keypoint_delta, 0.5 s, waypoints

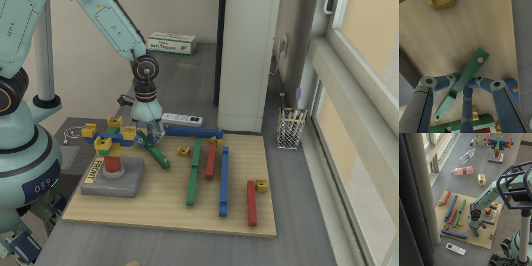R -140 628 926, 0 100 0, 82 0 57, 11, tips 0 -19 145, 5 9 140, -6 9 141. Base. Camera 1466, 2 54 84, 100 -3 0

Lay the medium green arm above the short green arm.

R499422499492500495508500506t500530481i476480478m525480477
